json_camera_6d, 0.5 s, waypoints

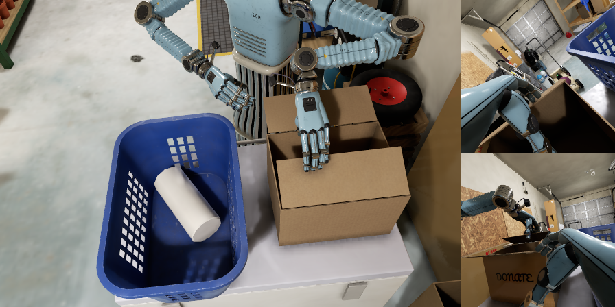R 56 -210 1288, 88 33 36, 15 53 -84, 108, tips 16 23 126, 25 155 127, 7 155 127, -11 156 122, -28 156 103. L 213 -13 1061, 9 65 76, -7 -75 65, 108, tips 16 -23 126, 25 -155 127, 6 -155 127, -11 -156 122, -28 -154 105. Camera 1155, -9 -61 -79
{"right": {"position": [0.056, -0.210, 1.288], "rotation": [0.460, -0.786, -0.414, 0.145, 0.526, -0.838], "gripper": 0.108, "thumb": [0.016, 0.023, 0.126], "index": [0.025, 0.155, 0.127], "middle": [0.007, 0.155, 0.127], "ring": [-0.011, 0.156, 0.122], "little": [-0.028, 0.156, 0.103]}, "left": {"position": [0.213, -0.013, 1.061], "rotation": [-0.994, 0.108, 0.023, -0.067, -0.755, 0.653], "gripper": 0.108, "thumb": [0.016, -0.023, 0.126], "index": [0.025, -0.155, 0.127], "middle": [0.006, -0.155, 0.127], "ring": [-0.011, -0.156, 0.122], "little": [-0.028, -0.154, 0.105]}}

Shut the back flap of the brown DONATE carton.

{"right": {"position": [0.092, -0.189, 1.314], "rotation": [0.463, -0.781, -0.419, 0.145, 0.533, -0.833], "gripper": 0.108, "thumb": [0.016, 0.023, 0.126], "index": [0.025, 0.155, 0.127], "middle": [0.007, 0.155, 0.127], "ring": [-0.011, 0.156, 0.122], "little": [-0.028, 0.156, 0.103]}, "left": {"position": [0.216, -0.013, 1.102], "rotation": [-0.993, 0.112, 0.027, -0.081, -0.841, 0.534], "gripper": 0.108, "thumb": [0.017, -0.022, 0.126], "index": [0.025, -0.155, 0.127], "middle": [0.006, -0.156, 0.127], "ring": [-0.011, -0.156, 0.122], "little": [-0.028, -0.157, 0.102]}}
